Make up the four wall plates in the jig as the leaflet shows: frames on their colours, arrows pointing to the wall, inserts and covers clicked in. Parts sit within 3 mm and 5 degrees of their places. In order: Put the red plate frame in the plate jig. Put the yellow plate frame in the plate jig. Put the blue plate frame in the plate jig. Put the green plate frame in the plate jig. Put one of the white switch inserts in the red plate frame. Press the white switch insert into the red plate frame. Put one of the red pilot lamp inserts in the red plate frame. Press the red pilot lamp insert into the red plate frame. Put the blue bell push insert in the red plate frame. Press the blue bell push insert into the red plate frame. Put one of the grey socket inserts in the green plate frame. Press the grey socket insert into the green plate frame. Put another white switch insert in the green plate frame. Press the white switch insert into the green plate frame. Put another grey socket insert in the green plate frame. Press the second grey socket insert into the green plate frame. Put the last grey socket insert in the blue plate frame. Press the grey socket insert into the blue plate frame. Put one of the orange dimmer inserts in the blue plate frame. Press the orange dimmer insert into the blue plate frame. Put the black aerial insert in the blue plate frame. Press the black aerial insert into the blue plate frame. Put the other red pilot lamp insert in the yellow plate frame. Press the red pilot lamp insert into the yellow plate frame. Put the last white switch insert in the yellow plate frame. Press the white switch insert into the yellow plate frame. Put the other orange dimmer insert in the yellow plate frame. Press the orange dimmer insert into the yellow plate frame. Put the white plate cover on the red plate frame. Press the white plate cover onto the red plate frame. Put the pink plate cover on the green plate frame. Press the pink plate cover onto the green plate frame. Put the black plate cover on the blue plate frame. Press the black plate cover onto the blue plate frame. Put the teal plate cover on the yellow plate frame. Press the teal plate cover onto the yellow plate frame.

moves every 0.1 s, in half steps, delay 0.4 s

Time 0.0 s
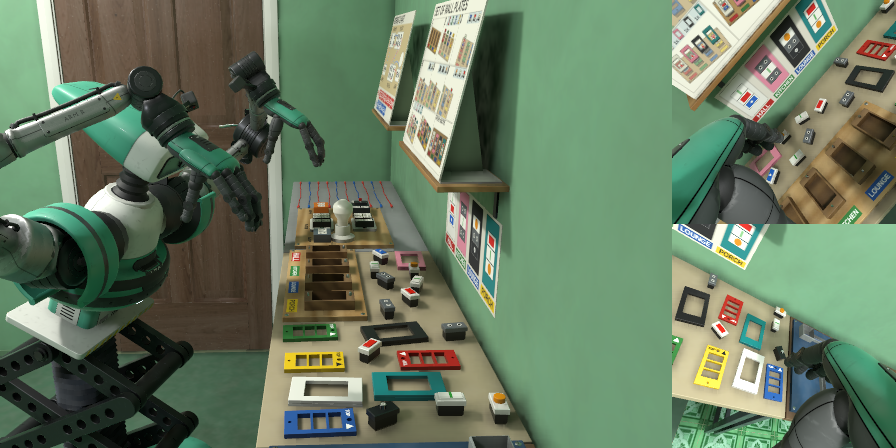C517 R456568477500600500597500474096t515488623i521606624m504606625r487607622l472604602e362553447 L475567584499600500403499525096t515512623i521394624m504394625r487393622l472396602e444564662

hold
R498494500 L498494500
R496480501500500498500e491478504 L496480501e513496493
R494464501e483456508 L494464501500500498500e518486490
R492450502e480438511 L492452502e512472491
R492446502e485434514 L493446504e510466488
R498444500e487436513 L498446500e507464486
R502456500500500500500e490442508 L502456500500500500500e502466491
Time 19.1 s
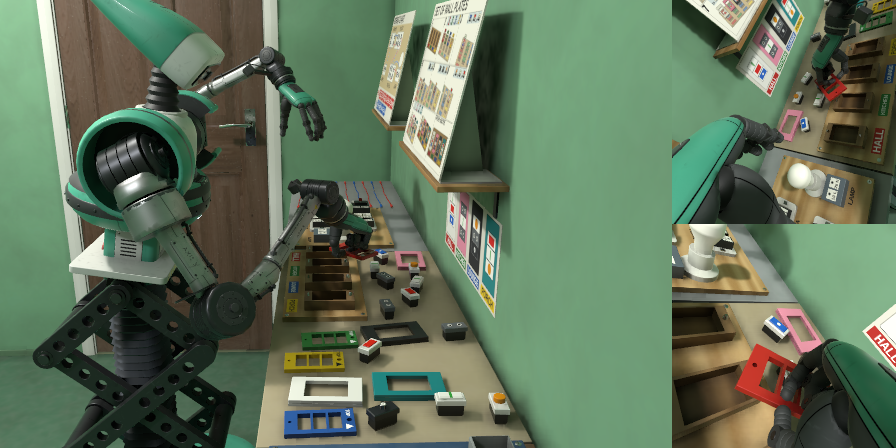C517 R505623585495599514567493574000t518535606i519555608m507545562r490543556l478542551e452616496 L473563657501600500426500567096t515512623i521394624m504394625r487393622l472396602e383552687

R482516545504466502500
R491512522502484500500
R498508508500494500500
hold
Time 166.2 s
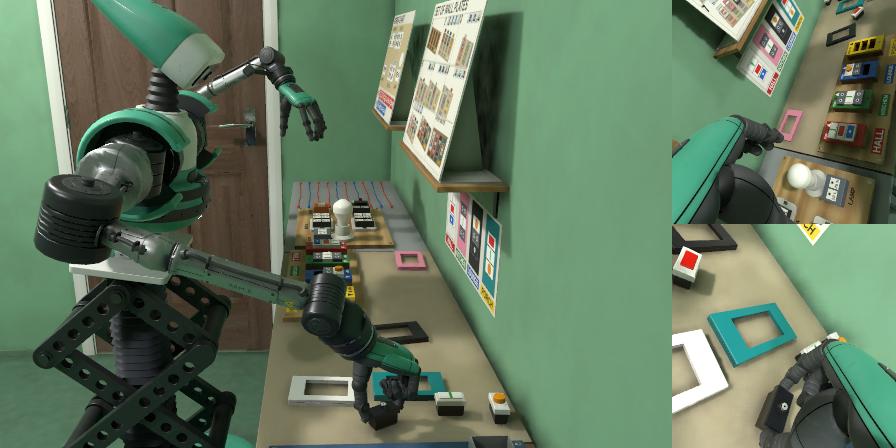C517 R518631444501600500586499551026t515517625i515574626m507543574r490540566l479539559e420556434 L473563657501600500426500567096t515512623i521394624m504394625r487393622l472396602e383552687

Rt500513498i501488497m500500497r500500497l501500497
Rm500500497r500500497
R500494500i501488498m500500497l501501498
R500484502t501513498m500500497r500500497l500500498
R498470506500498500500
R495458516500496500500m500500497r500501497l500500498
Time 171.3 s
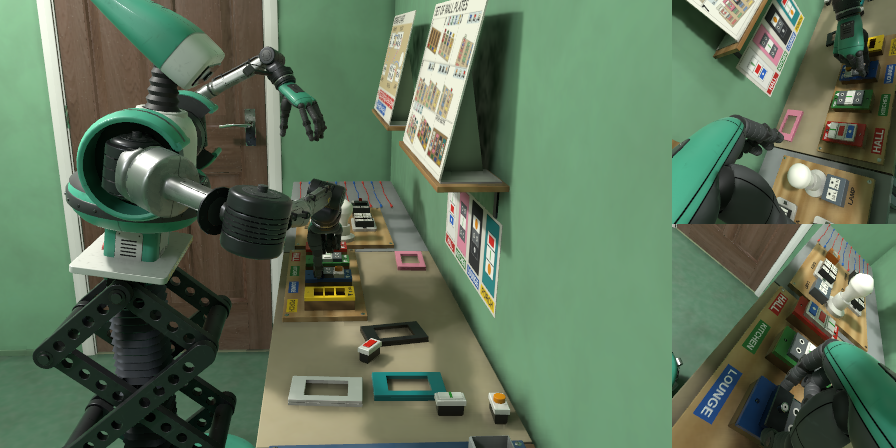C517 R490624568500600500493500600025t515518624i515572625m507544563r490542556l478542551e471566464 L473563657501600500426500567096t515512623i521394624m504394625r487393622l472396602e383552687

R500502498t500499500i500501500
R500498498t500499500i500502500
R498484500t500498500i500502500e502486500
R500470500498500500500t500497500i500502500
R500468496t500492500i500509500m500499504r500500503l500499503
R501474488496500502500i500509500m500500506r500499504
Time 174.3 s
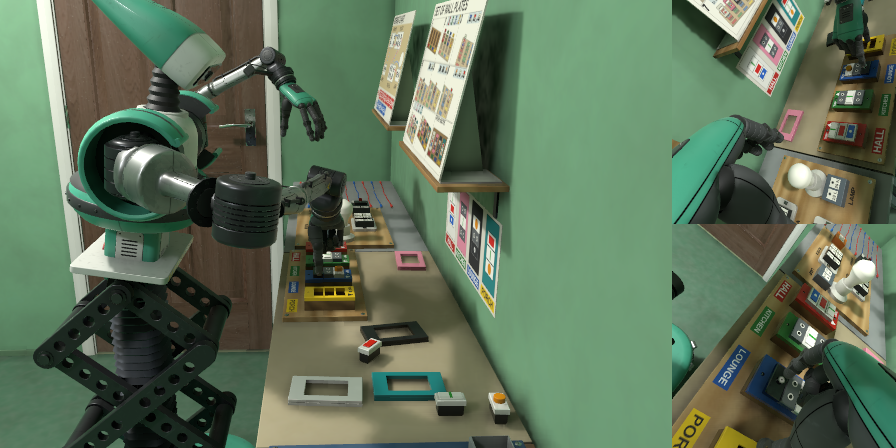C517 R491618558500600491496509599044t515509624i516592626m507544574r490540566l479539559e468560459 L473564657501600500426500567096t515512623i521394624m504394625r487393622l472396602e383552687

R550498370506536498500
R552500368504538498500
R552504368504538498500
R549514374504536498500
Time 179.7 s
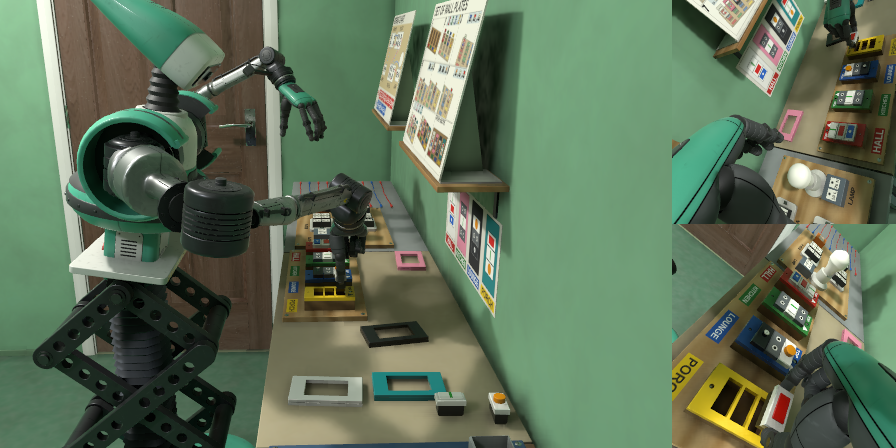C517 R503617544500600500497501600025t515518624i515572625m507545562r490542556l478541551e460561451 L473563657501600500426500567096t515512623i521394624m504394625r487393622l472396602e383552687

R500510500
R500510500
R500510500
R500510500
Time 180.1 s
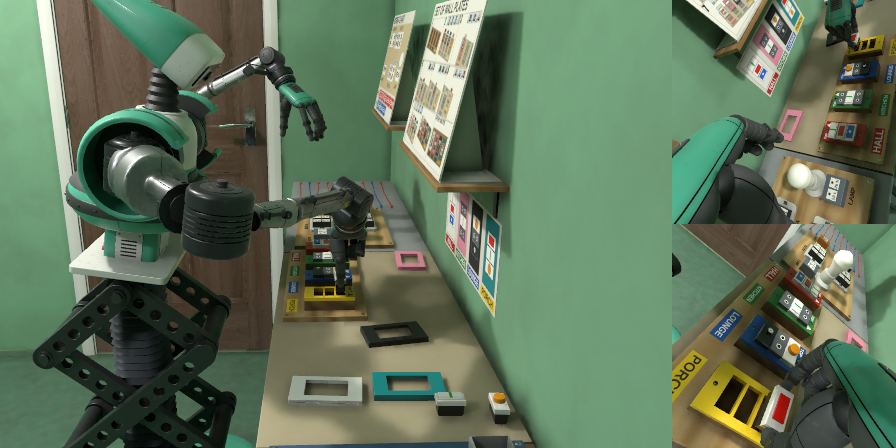C517 R503619544499600499495500600025t515518624i515572625m507545562r490542556l478541551e460562451 L473563657501600500426500567096t515512623i521394624m504394625r487393622l472396602e383552687

R500508500
R500508500
R498508500
R498506500
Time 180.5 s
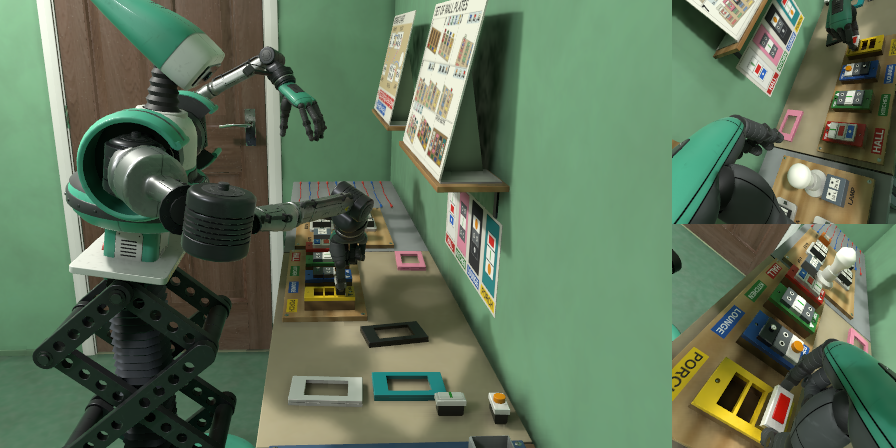C517 R503622544499600499495501600025t515518624i515572625m507545562r490542556l478541551e460562452 L473563657501600500426500567096t515512623i521394624m504394625r487393622l472396602e383552687

hold
hold
hold
R500502500t500506499i501494499
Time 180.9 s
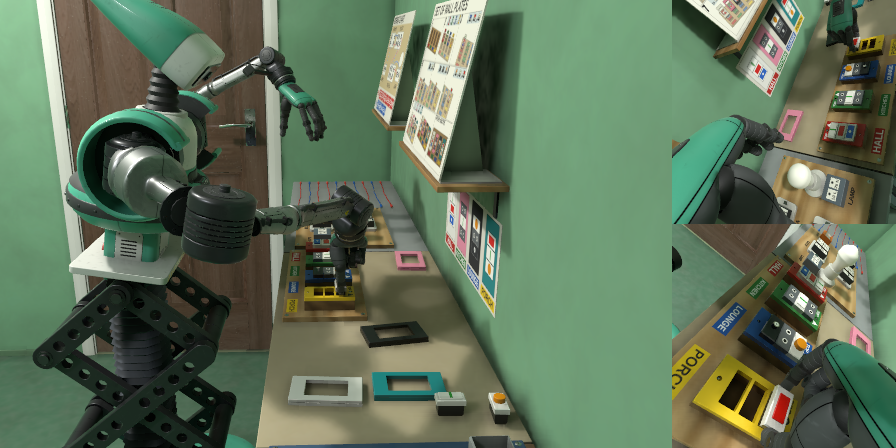C517 R503623544499600499495501600025t515518624i515572625m507545562r490542556l478541551e460563452 L473563657501600500426500567096t515512623i521394624m504394625r487393622l472396602e383552687

R500504500t500501500i500499500
Rt500499500i500501500
R500498500t500499500i500502500
R500486500t500498500i500502500
R500474498t500497500i500502500
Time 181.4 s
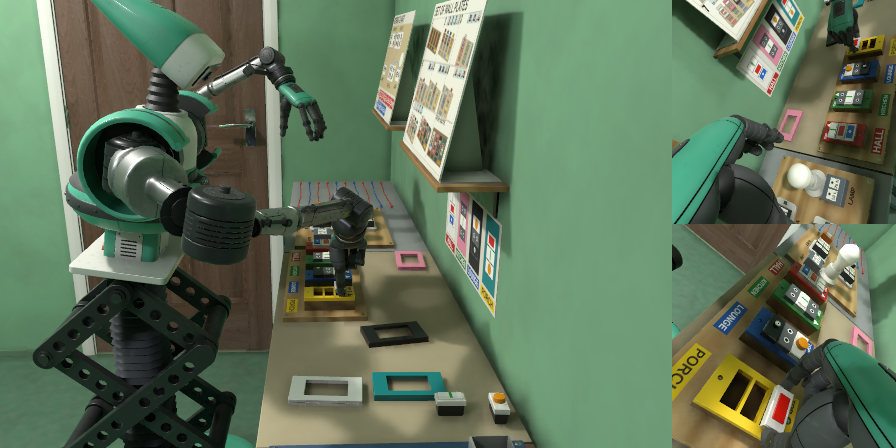C517 R503624544500600499495501600026t515518624i515572625m507545562r490542556l478541551e460563452 L473563657501600500426500567096t515512623i521394624m504394625r487393622l472396602e383552687

R500472494t500492500i500509500m500499504r500500503l500499501
R501478488498500500500i500510500m500498507r500499504l501498505
R501486472492500500500t500496500i500507500m500499508r500498507l500499504
R502492458488500499500m500500506l500499503
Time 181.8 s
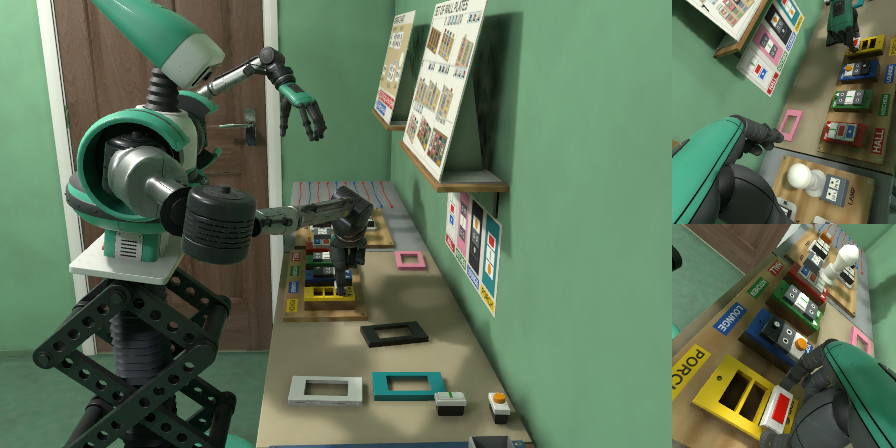C517 R503623544500600500495500600029t515516624i515575626m507545562r490542556l478541551e460563452 L473563657501600500426500567096t515512623i521394624m504394625r487393622l472396602e383552687

R502500460488500499500m499500505r500500503l500500502e488486489
R503508472490500500500r500500502
R503520486m500500502r500500502l501500502
R500530496
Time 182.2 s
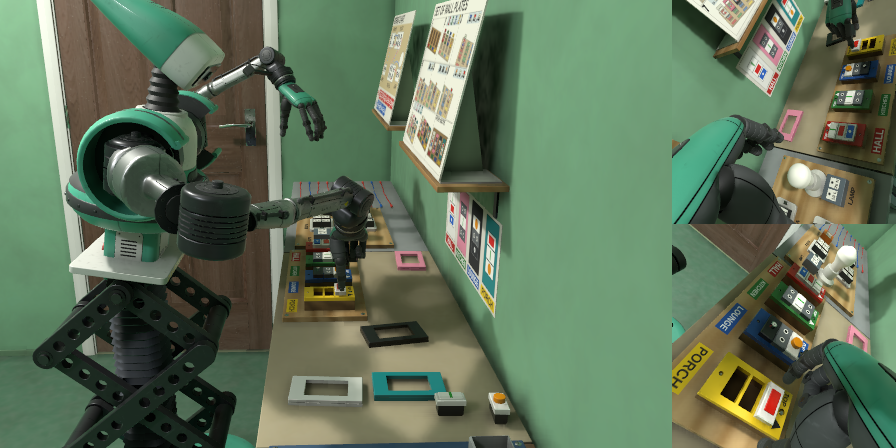C517 R503619541500600497495503600040t515509624i514584626m507543569r490541560l478540555e459561450 L473563657501600500426500567096t515512623i521394624m504394625r487393622l472396602e383552687

R498532500r500500502l500500502
R498540496i500501500l500500502
R500540496i501503500
R500538494i501505501
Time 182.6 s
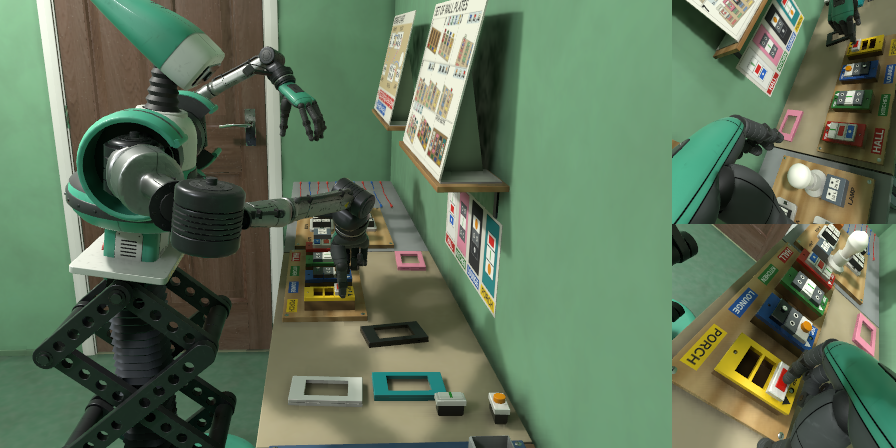C517 R503621534500600491495509599040t515509624i515584625m506543574r490541565l479539557e457560449 L473563657501600500426500567096t515512623i521394624m504394625r487393622l472396602e383552687

hold
Ri501507502
hold
Ri501508502
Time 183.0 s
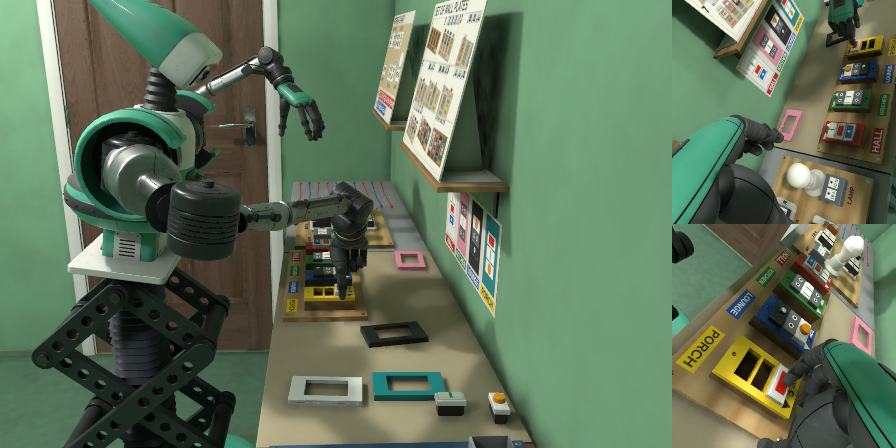C517 R503621535501600494495506600038t515509624i514581624m506543574r490541566l478539559e457561449 L472563657501600500426501567096t515512623i521394624m504394625r487393622l472396602e383552687

R498534494i501509501
R498512494i501510501
R498492494i501510501
R500484496492502502500
R504480494494504500500
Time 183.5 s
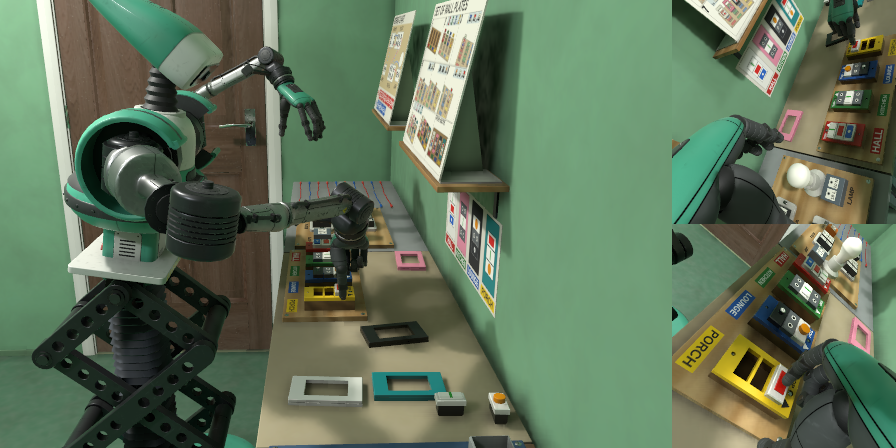C517 R503621535501600495495505600038t515509624i515581625m506543574r490541566l479539560e456561449 L472563657501600500426501567096t515512623i521394624m504394625r487393622l472396602e383552687

R511476474498514498500i499496500
R522474453500526498500i499494499
R537478426502540500500
R550486404502552500500e447484470
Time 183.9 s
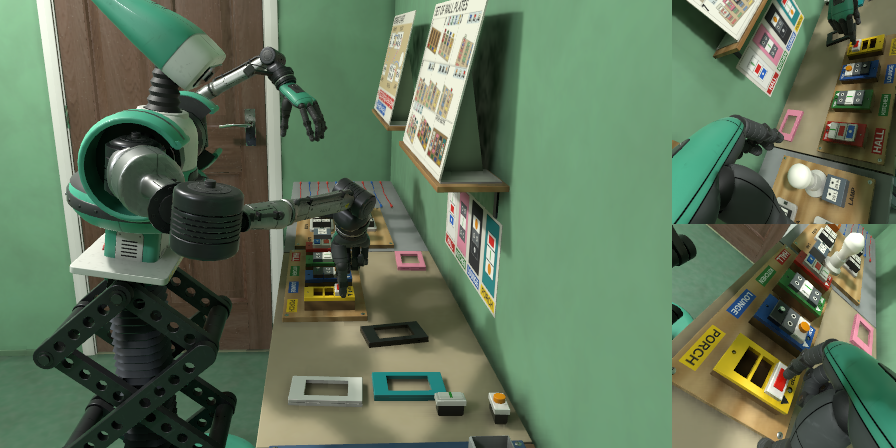C517 R504620534500600492496508600043t515509624i516591626m506543574r490541566l479539560e457561448 L473564657501600500426500567096t515512623i521394624m504394625r487393622l472396602e383552687

R557494390502560500500
R559498384504564498500
R559500382504564498500
R559500380502564498500
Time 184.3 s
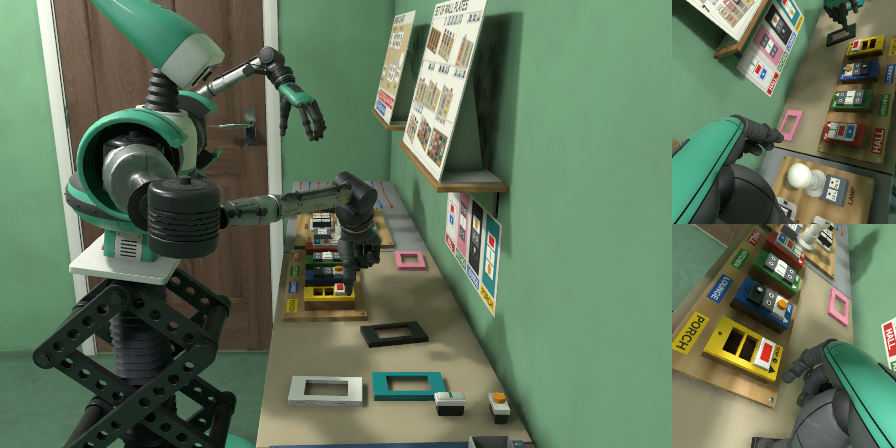C517 R509615522499600492518508598040t515509624i515585625m506543574r490541566l479539560e450559444 L473563657501600500426501567096t515512623i521394624m504394625r487393622l472396602e383552687

R559500382502566498500
R559502382502566496500
R559502382500564496500
R559504384500564496500
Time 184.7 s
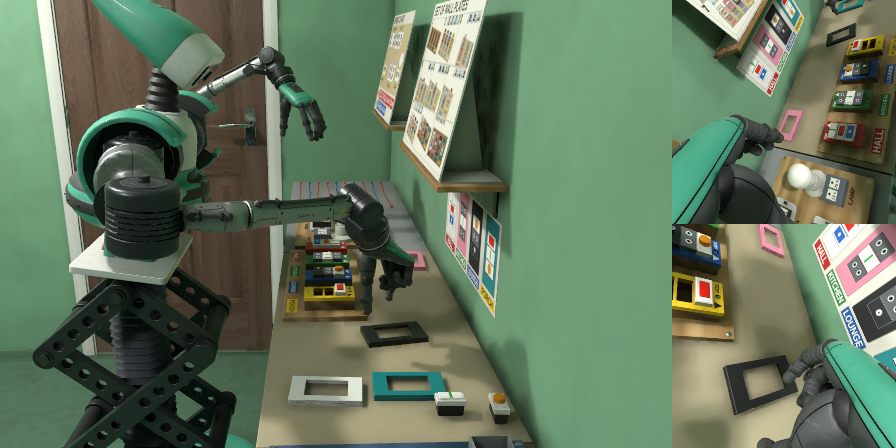C517 R521614498497600497560505580040t515509624i515585625m506543574r490541566l479539560e439557439 L473563657501600500426500567096t515512623i521394624m504394625r487393622l472396602e383552687

R557512390500560496500
R552524402500556496500
R541532424498544496500e522502507
R528536445498532498500e520502507
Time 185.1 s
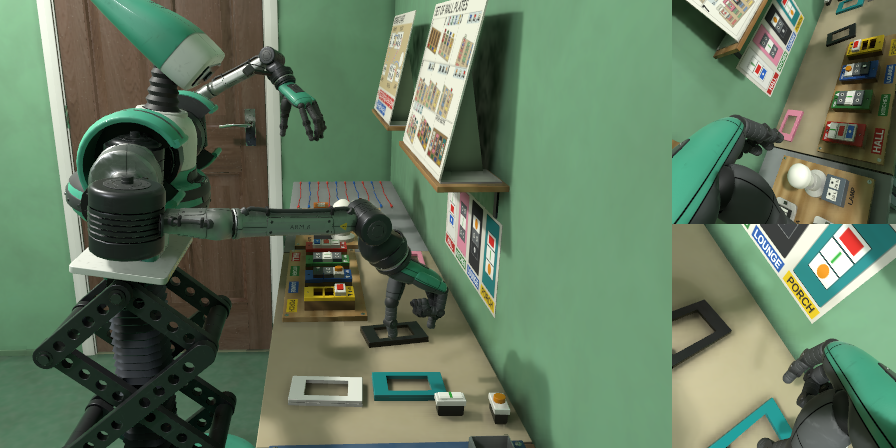C517 R534614473497600499590503544040t515509624i515585625m506543574r490541566l479539560e434557437 L473563657501600500426500567096t515512623i521394624m504394625r487393622l472396602e383552687

R515528471498518498500e514500505
R506520490
R502506498
hold
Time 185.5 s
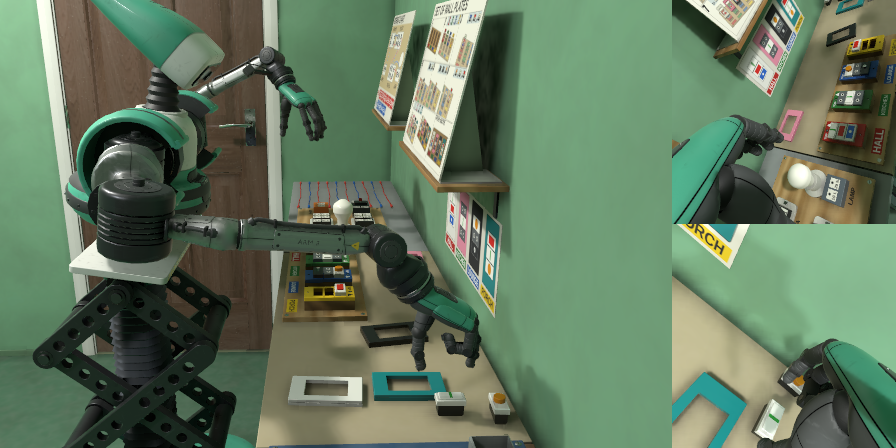C517 R543619454500600500600500508040t515509624i515585625m506543574r490541566l479539560e436558438 L473563657501600500426500567096t515512623i521394624m504394625r487393622l472396602e383552687

hold
hold
R500514500500502500500t500505500i500494500
R500528498500504498500
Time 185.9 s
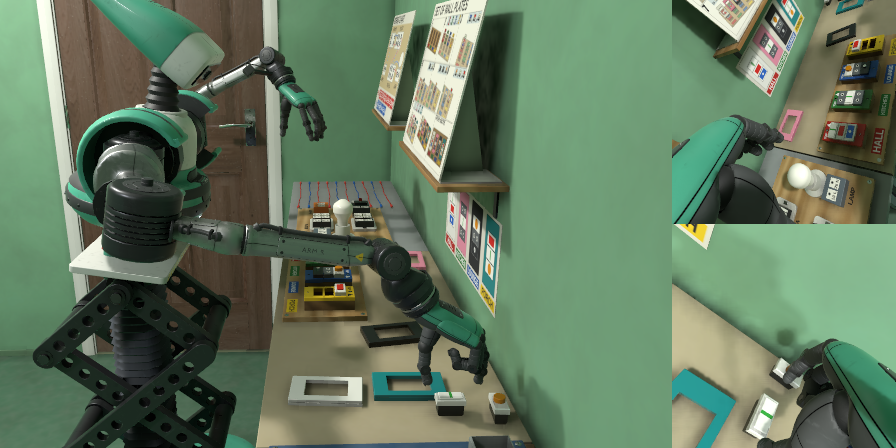C517 R545623451500600500600500503040t515509624i515585625m506543574r490541566l479539560e438558439 L473563657501600500426500567096t515512623i521394624m504394625r487393622l472396602e382551687

R500534500i500494500
R500530500t500504500i500495500
R500522500i500495500
R500514500t500503500i500496500
Rt500504500i500496500
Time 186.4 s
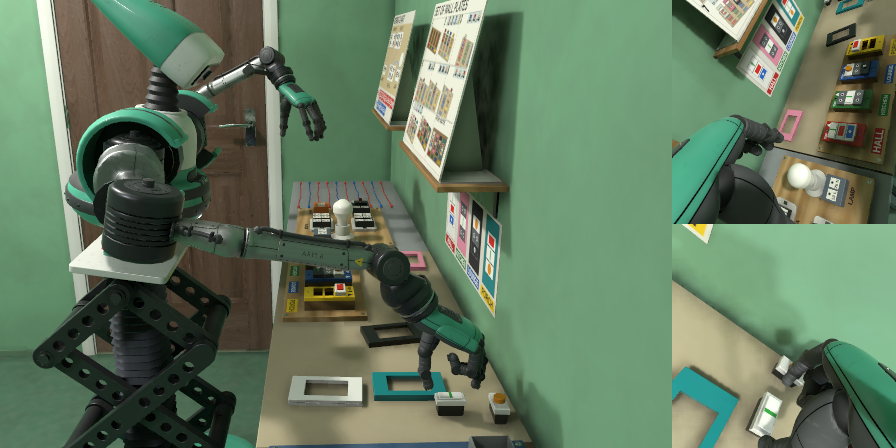C517 R545626451501600500600499502034t515512624i515581625m506543574r490541566l479539560e438558439 L473563657501600500426500567096t515512623i521394624m504394625r487393622l472396602e383551687

Rt500504500i500496500
R500500500t501500500i500501500
Rt501504500i501496500m500500499r500500499l500500499
Rt501508499i501492499m500500497r500500497l500500498
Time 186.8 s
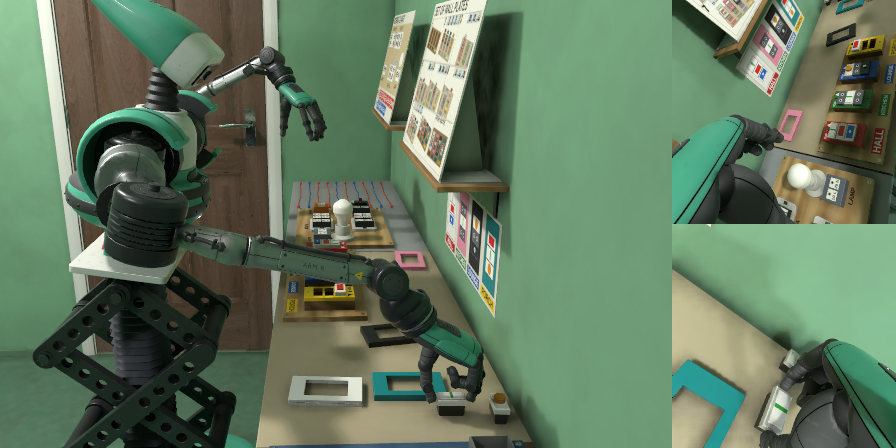C517 R545631451501600500600499501028t515516624i515575625m506543574r490541566l479539560e439560439 L473563657501600500426500567096t515512623i521394624m504394625r487393622l472396602e383551687

Rt500511498i501489498l501500497
Rm500500497r500500497
Rt500512498i501488498m500500497r500500497l501501498
R500498500m500500497l500500498
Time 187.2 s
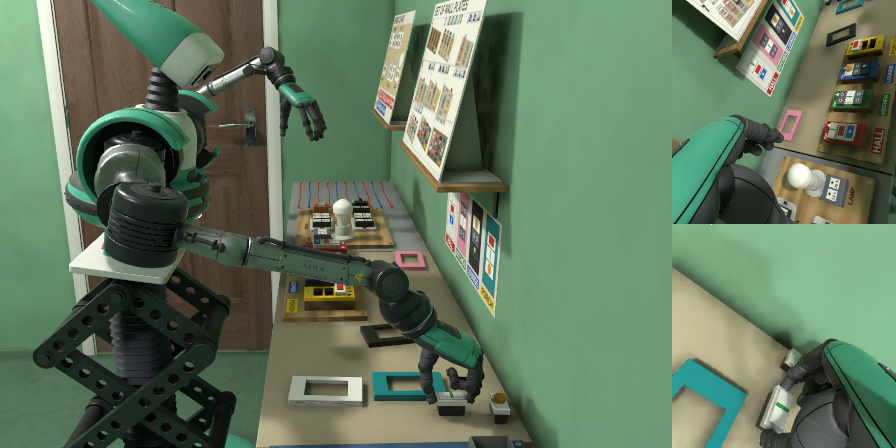C517 R545631451501600500600499501026t515517624i515574625m506543574r490541566l478539559e439560439 L473563657501600500426500567096t515512623i521394624m504394625r487393622l472396602e383551687

R500494500m500500497r500500497l500500498
R500484500m500500497l500500498
R496470506500496500500m500500497r500500497l500501498
R491456516500492500500
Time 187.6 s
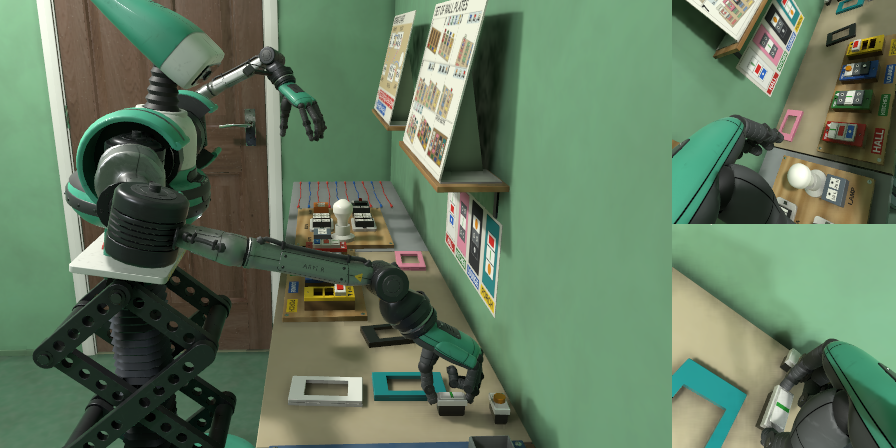C517 R545631451501600500600499501024t515518624i515573625m507544570r490540562l479540556e439560439 L473563657501600500426500567096t515512623i521394624m504394625r487393622l472396602e383551687

R482444537500482500500t501512499m500500497r499501498l500501498
R469438561500470500500
R454442590500456502500
R441452610500446502500m500502499r500501499l500501499
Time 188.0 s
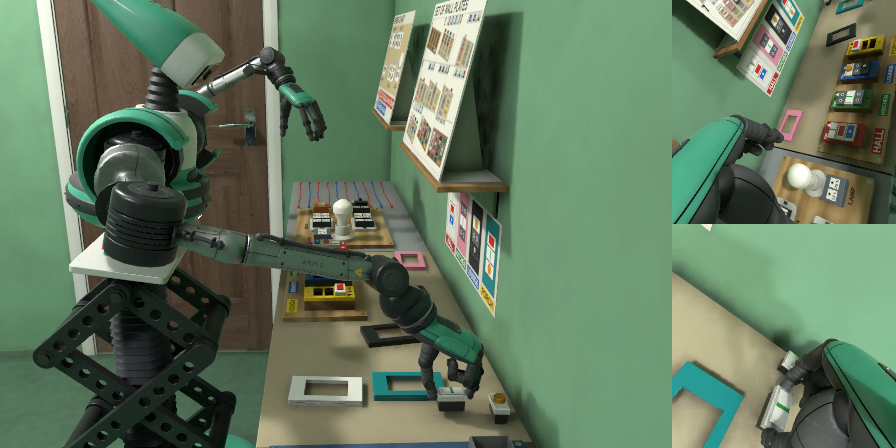C517 R544628451501600500600499502024t514518624i515572625m507544566r491540559l479540554e439559439 L473563657501600500426500567096t515512623i521394624m504394625r487393622l472396602e383551687

R435470623500438502500
R432484627500436502500
R432494629502436502500r500501499
R432498629502436502500
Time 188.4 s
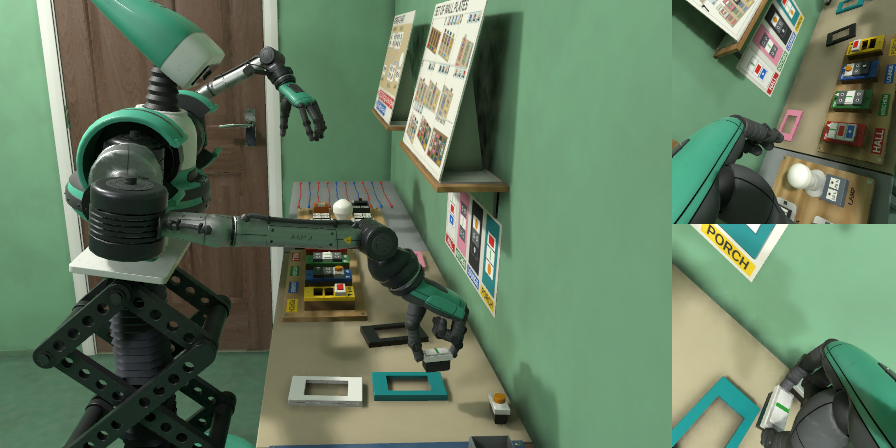C517 R538616464501600500597499522024t514519625i515573625m507544563r490541557l478541552e434557437 L473563657501600500426500567096t515512623i521394624m504394625r487393622l472396602e383551687

R432500629502434502500
R432502629502434502500e543502514
R432502629502436502500e553498518
R432504627502438500500
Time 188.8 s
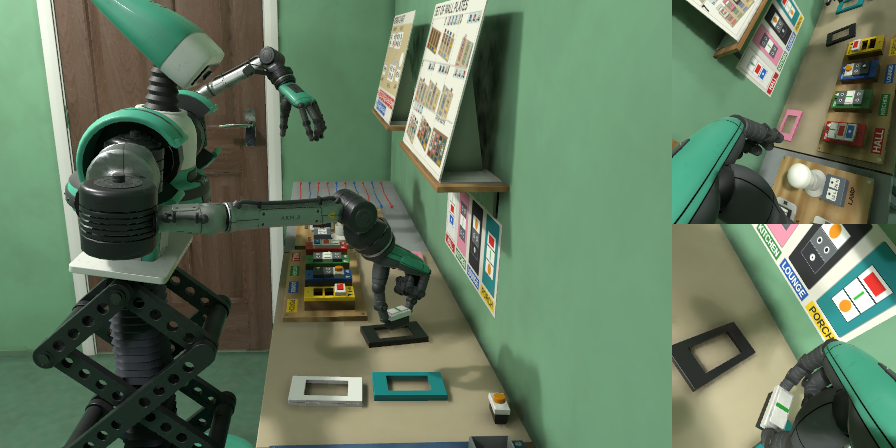C517 R525612489501600499578500562025t514519625i515573625m507546562r490542556l478542551e432556437 L473563657501600500426500567096t515512623i521394624m504394625r487393622l472396602e383551687

R435508621502440502500
R441512610502444502500
R454516586502456502500
R467518561502470500500
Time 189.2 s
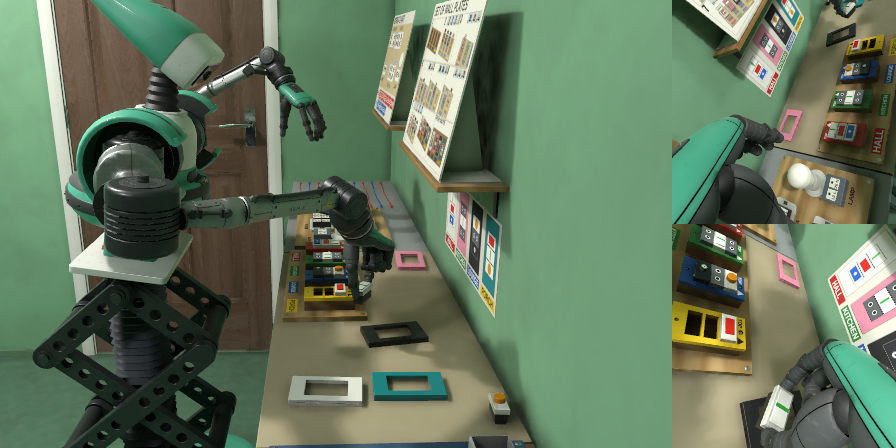C517 R511612516500600500542500591025t514519625i515573625m507546563r490543556l478542551e440557439 L473563657501600500426500567096t515512623i521394624m504394625r487393622l472396602e383552687

R483514533502484500500
R491510514
R498504504500498500500
hold
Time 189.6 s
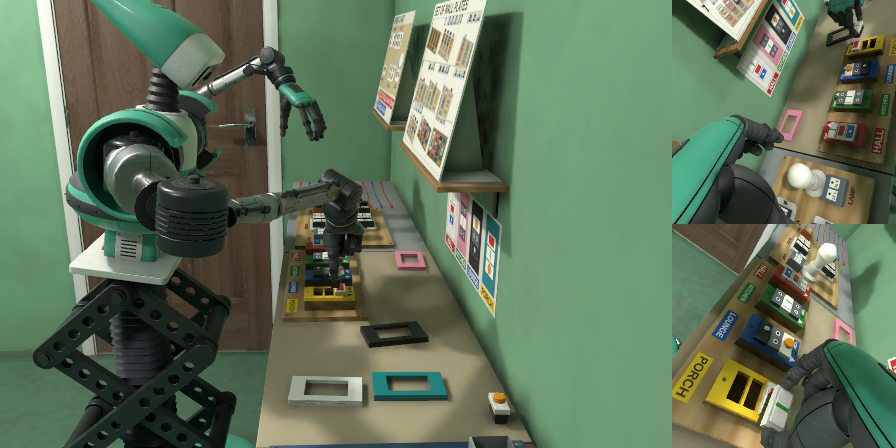C517 R499614539499600500503500600025t514519625i515573625m507546563r490543556l478542551e454559447 L473563657501600500426500567096t515512623i521394624m504394625r487393622l472396602e383552687

hold
hold
R500502498502500500500e498494498
R500506496
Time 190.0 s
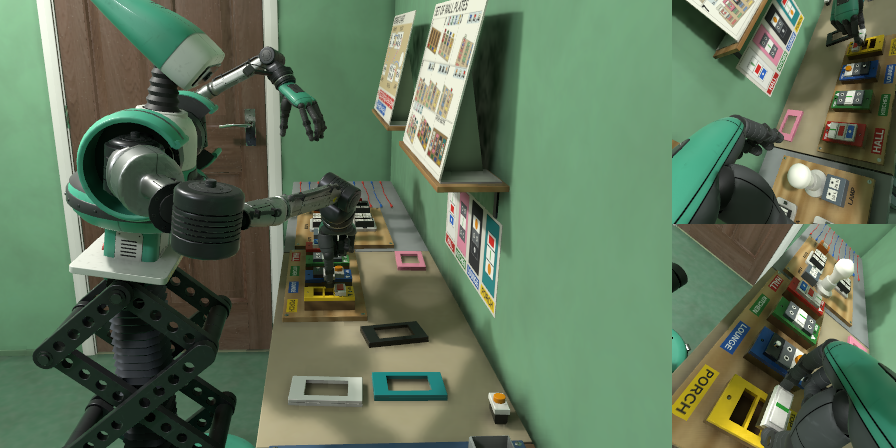C517 R497617544499600500496500600025t514519625i515573625m507546563r490543556l478542551e457561449 L473563657501600500426500567096t515512623i521394624m504394625r487393622l472396602e383552687

R500508496
R500510498
R500510500
R500512502
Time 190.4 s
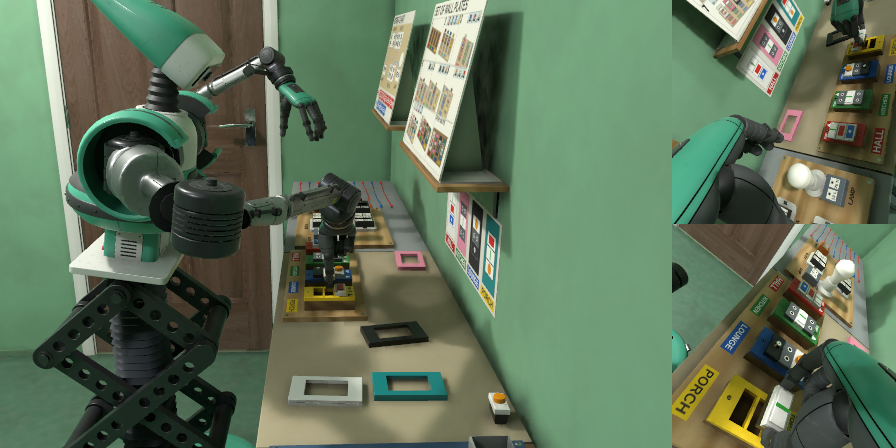C517 R497617544499600501495499600025t514519625i515573625m507546563r490543556l478542551e457560449 L473563657501600500426500567096t515512623i521394624m504394625r487393622l472396602e383552687

R500512500
R500510500
R500510500
R500510500
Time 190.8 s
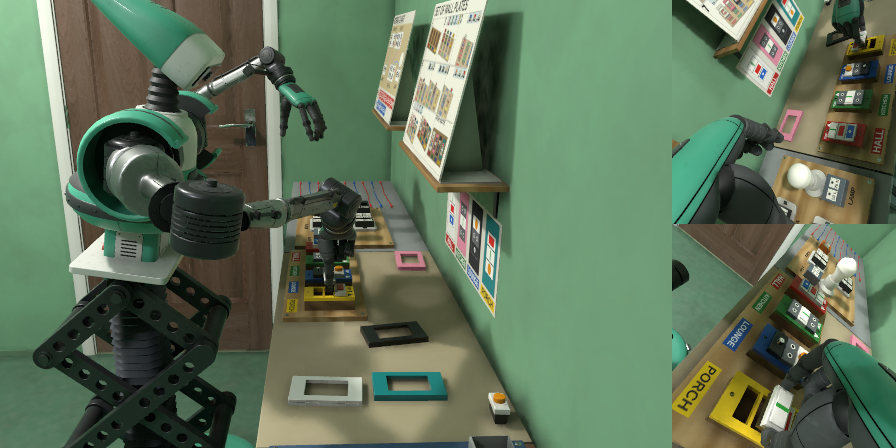C517 R497619543499600501495499600025t514519625i515573625m507546563r490543556l478542551e457561449 L473563657501600500426500567096t515512623i521394624m504394625r487393622l472396602e383552687

R500512500
R498512500
R498508500
hold
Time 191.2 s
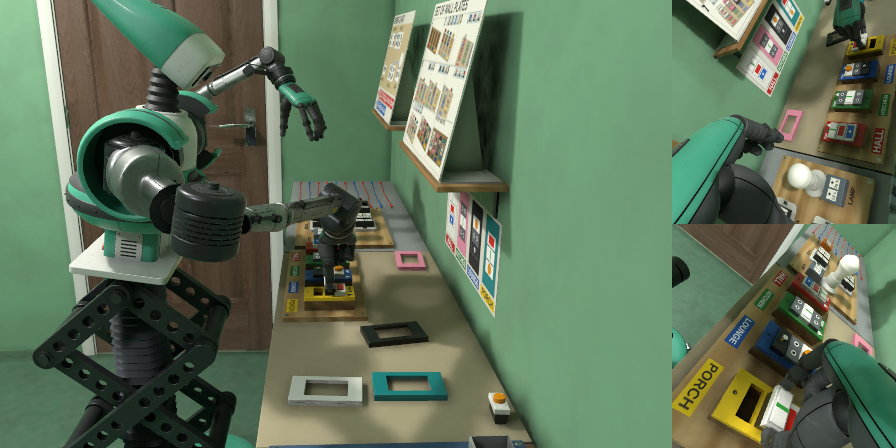C517 R497622543499600501495499600025t514519625i515573625m507546563r490543556l478542551e457561449 L473563657501600500426500567096t515512623i521394624m504394625r487393622l472396602e383552687

R500500500
hold
hold
R500502500t501506499i501494499
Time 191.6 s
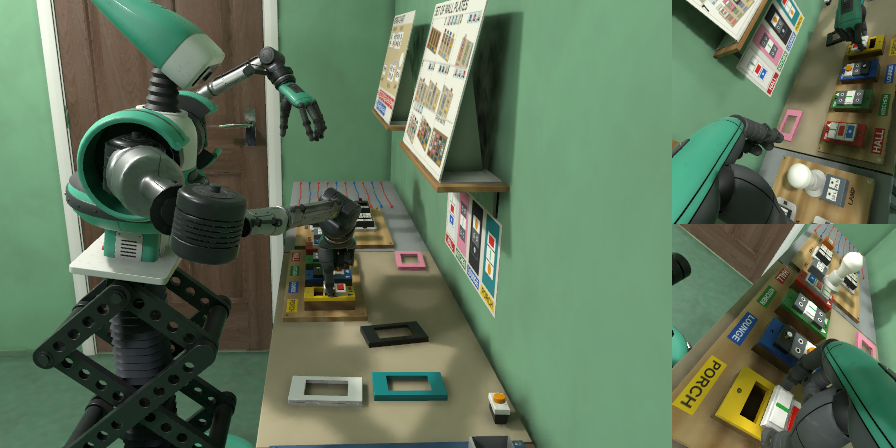C517 R497624543499600501495499600025t514519625i515573625m507546563r490543556l478542551e457562449 L473563657501600500426500567096t515512623i521394624m504394625r487393622l472396602e383552687

R500504500t501500500i500499500
Rt500499500i500501500
R500498500t500499500i500502500
R500486500t500498500i500502500
R500474500t500497500i500503500
R500472496498500500500t500493500i500508500m500499504r500500503l501498502
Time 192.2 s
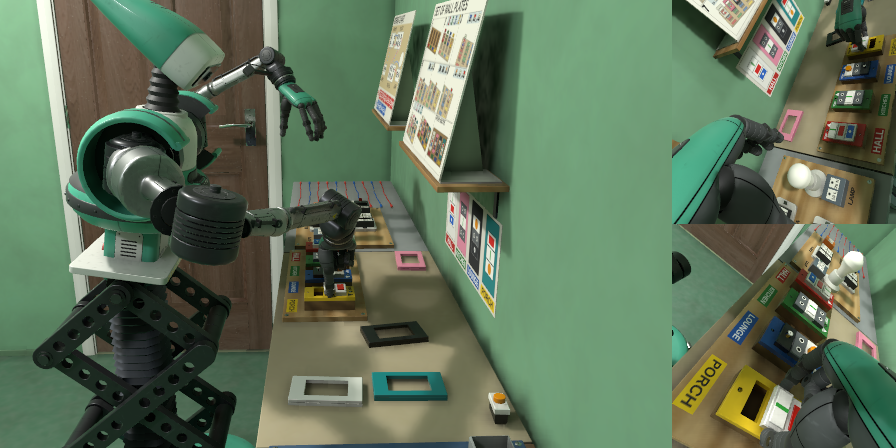C517 R497624543499600501495499600027t515517625i515573625m507546563r490543556l478542551e457563449 L473563657501600500426500567096t515512623i521394624m504394625r487393622l472396602e383552687

R501478488496500500500t500493500i500509500m500499506r500499504l500499503
R501486472492500500500m500500506r500497504l501498505
R504492458486500499500m500500506r500498505l500499504
R504500460486500499500m500499505r500500504
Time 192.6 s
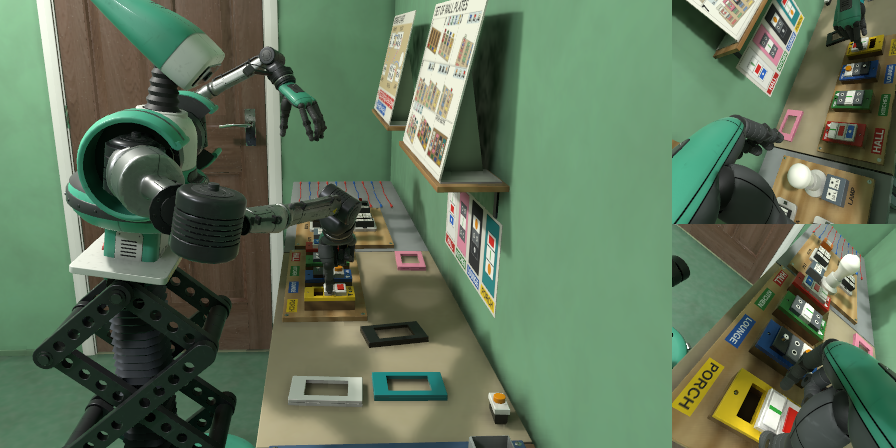C517 R497621543499600501495499600031t515515625i515577625m507545563r490543556l478542551e457562449 L473563657501600500426500567096t515512623i521394624m504394625r487393622l472396602e383552687

R501508472490500500500m500499504r500501503l500500502
R501520486r500500502
R500530496r500500502l500500502
R500534500e504504504
